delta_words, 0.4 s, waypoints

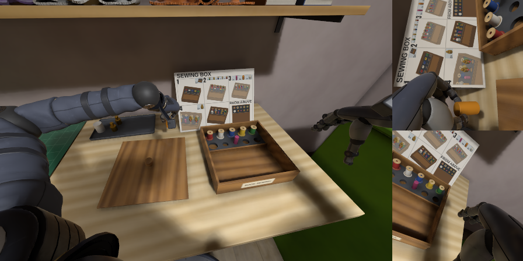R 363 273 257, 0 100 0, 0 0 100, 96, tips 15 -12 123, 21 106 124, 4 106 125, -13 107 122, -28 104 102. L -121 363 480, -34 88 32, -70 0 -72, 10, tips 15 -29 124, 15 -64 125, 7 -45 62, -10 -43 56, -22 -42 51. Base. Head 20 42. Camera 1309, 0 67 74, 100 0 0

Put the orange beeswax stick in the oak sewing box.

R right 0 L right 150 down 2 near 23 ccw 1 close 10t501489497i501511497m500501501r500500501l501500501 B500500500 E500500
